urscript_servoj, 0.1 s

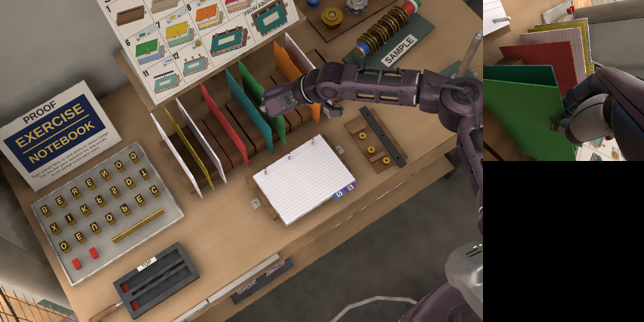R joints 83 39 -94 73 99 -30 -68, 665 -127 168, 61 -9 -79, 14 99 0, 0, tips 13 34 104, 20 42 105, 5 42 105, -8 33 49, -18 33 44. Torso joints 688. Base. Camera 140 264 1413, 34 -18 -92, -64 -76 -9
servoj([1.4455, 0.6734, -1.6450, 1.2778, 1.7278, -0.5241, -1.1823])
rq_move(255)
set_thumb([0.013, 0.034, 0.104])
set_index([0.020, 0.042, 0.105])
set_middle([0.005, 0.042, 0.105])
set_ring([-0.008, 0.033, 0.049])
set_little([-0.018, 0.033, 0.044])
set_torso([0.688])
set_base([0.000, 0.000, 0.0000])

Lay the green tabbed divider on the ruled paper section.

servoj([1.5398, 0.6933, -1.6200, 1.3178, 1.7252, -0.6217, -1.1241])
set_thumb([0.019, 0.068, 0.082])
set_index([0.014, 0.024, 0.096])
set_middle([0.003, 0.026, 0.094])
set_ring([-0.008, 0.034, 0.048])
set_little([-0.018, 0.034, 0.044])
set_base([0.000, 0.000, 0.0001])
